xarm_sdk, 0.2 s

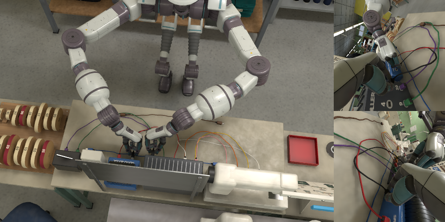R 939 -151 55, 57 4 -82, 3 100 7, 2, tips 20 43 153, 24 74 155, 9 56 79. L 937 -44 129, 54 -5 -84, -7 99 -11, 2, tips 21 -42 153, 24 -74 155, 9 -56 78. Base. Camera 1466 73 1757, -42 -4 -91, -13 99 1
right.set_servo_cartesian([938.6, -151.2, 54.8, 175.0, 34.6, 175.5])
right.set_gripper_position(12)
right.move_thumb(20.5, 42.6, 153.4)
right.move_index(23.9, 73.7, 155.2)
right.move_middle(8.9, 55.6, 79.0)
left.set_servo_cartesian([937.5, -43.9, 128.9, -172.6, 31.8, -172.0])
left.set_gripper_position(16)
left.move_thumb(21.1, -42.2, 152.8)
left.move_index(24.1, -73.8, 154.6)
left.move_middle(8.9, -55.9, 78.2)
base.move(0.0, 0.0, 0.0)

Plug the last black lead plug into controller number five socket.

right.set_servo_cartesian([940.7, -151.1, 54.2, 175.1, 34.8, 175.5])
right.set_gripper_position(0)
right.move_thumb(22.5, 53.6, 150.4)
right.move_index(25.8, 64.0, 152.2)
right.move_middle(8.9, 55.6, 79.1)
left.set_servo_cartesian([940.0, -43.6, 127.4, -172.6, 32.0, -171.9])
left.set_gripper_position(0)
left.move_thumb(22.3, -50.3, 150.8)
left.move_index(25.3, -66.2, 151.9)
left.move_middle(8.9, -56.0, 78.6)
base.move(-0.2, 0.0, 0.0)
